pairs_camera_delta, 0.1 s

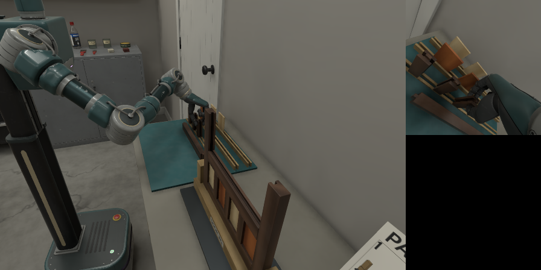R -13 -55 1053, 7 96 28, 95 -15 28, 15, tips 15 30 124, 24 60 125, 6 60 125, -10 40 63, -21 39 56. Base. Camera 571, 1 -86 -51

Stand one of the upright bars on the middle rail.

position x=+1 y=-9 z=-5 grip=-15 thumb thumb_x=+1 thumb_y=+14 thumb_z=-3 index index_x=-2 index_y=-8 index_z=-2 middle middle_x=+0 middle_y=-7 middle_z=-2 ring ring_x=+0 ring_y=+0 ring_z=-2 little little_x=+1 little_y=+1 little_z=-1 | base forward=+0 left=+0 turn_left=+0.0
